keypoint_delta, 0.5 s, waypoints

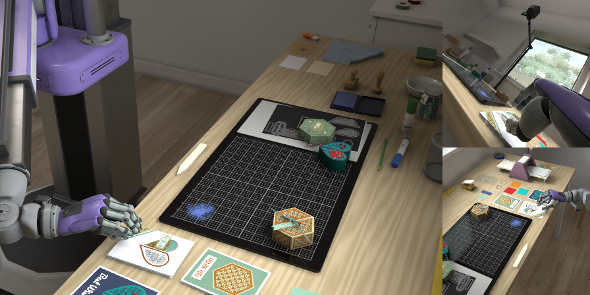R -169 733 815, 76 64 8, 64 -77 7, 26, tips 15 27 122, 21 67 123, 4 68 123, -12 68 120, -28 70 108. Camera 777, 1 55 83, 100 -2 0

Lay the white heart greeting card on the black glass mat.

R543512481504496499498503498t500500500i500500500m500499499r500500500l500500500
